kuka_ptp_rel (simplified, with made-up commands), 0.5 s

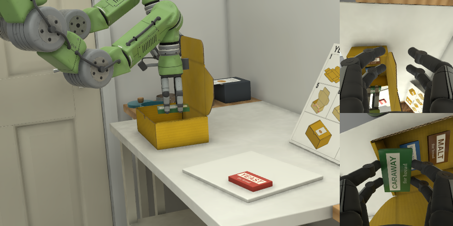R joints -28 23 15 76 114 154 69, 516 31 114, 0 -1 -100, 28 96 -1, 50, tips 19 -33 146, 18 33 146, -18 33 146, -18 -33 146. L joints 19 15 57 46 141 138 -66, 613 316 221, 22 -17 -96, 98 1 22, 39, tips 19 28 146, 18 -27 146, -18 -27 146, -18 28 146. Torso joints 799. Base. Camera 10 -1473 467, 30 92 -23, 94 -33 -7

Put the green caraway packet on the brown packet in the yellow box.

R: PTP_REL {A1 -8.13, A2 19.02, A3 -13.60, A4 -17.68, A5 18.36, A6 -24.55, A7 14.80}
R: GRIP(34.9)
L: PTP_REL {A1 -0.22, A2 -0.31, A3 0.36, A4 0.18, A5 -0.28, A6 0.23, A7 0.03}
L: GRIP(39.3)
